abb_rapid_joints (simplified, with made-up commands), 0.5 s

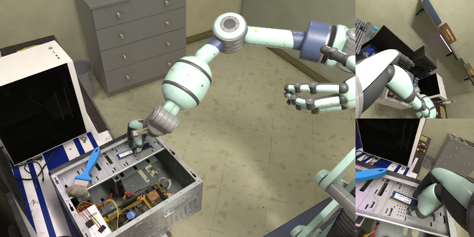R joints 95 50 -121 79 -123 75 -43, 632 -485 798, 27 -1 -96, -2 -100 1, 14, tips 15 26 125, 15 67 125, 6 43 74, -10 40 66. L joints 93 14 -53 133 -133 95 -18, 396 -110 1243, 23 -96 -18, -92 -27 27, 96, tips 15 12 123, 21 -106 124, 4 -106 125, -13 -107 122. Torso joints 324. Camera 849 216 1598, -35 -64 -68, -87 49 -1
T_ROB_R: MoveAbsJ [95.2,50.0,-120.8,78.7,-122.6,74.7,-42.5], v10, fine, tool0;
T_ROB_R: g_MoveTo 13.9;
T_ROB_R: Set_thumb [15.2,26.3,124.5];
T_ROB_R: Set_index [15.1,66.8,125.4];
T_ROB_R: Set_middle [6.4,43.4,74.4];
T_ROB_R: Set_ring [-10.0,40.2,66.2];
T_ROB_L: MoveAbsJ [93.2,14.2,-52.7,133.0,-133.1,95.0,-18.1], v10, fine, tool0;
T_ROB_L: g_MoveTo 96.0;
T_ROB_L: Set_thumb [15.0,12.0,123.1];
T_ROB_L: Set_index [21.1,-105.6,124.2];
T_ROB_L: Set_middle [3.9,-106.2,125.3];
T_ROB_L: Set_ring [-12.6,-106.9,121.5];
Set_torso [323.7];

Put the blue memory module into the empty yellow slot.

T_ROB_R: MoveAbsJ [95.2,50.0,-120.8,78.7,-122.7,74.7,-42.5], v10, fine, tool0;
T_ROB_R: g_MoveTo 2.5;
T_ROB_R: Set_thumb [15.4,34.6,124.6];
T_ROB_R: Set_index [16.2,58.5,125.6];
T_ROB_R: Set_middle [6.2,43.5,74.9];
T_ROB_R: Set_ring [-10.0,40.2,66.3];
T_ROB_L: MoveAbsJ [93.3,14.3,-52.6,133.0,-133.0,95.1,-18.0], v10, fine, tool0;
